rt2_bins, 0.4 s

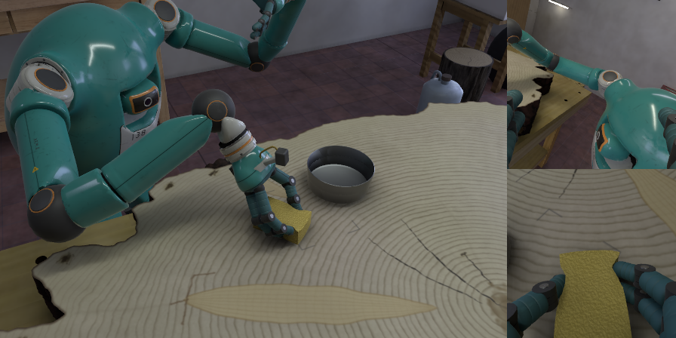R 627 -284 1011, 63 -7 -78, -12 -99 0, 43, tips 0 -30 145, 12 29 146, -12 30 147. L 357 122 1212, -40 -91 -7, -87 36 34, 126, tips 0 75 145, 12 -74 147, -12 -74 147. Camera 769 -841 1583, -28 73 -63, 93 36 0

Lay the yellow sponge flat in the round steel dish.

0 129 131 147 128 128 128 199 128 128 128 128 128 128 128 128 128 128 128 128 128 128 128 0 128 128 128 128 128 128 128 128 128
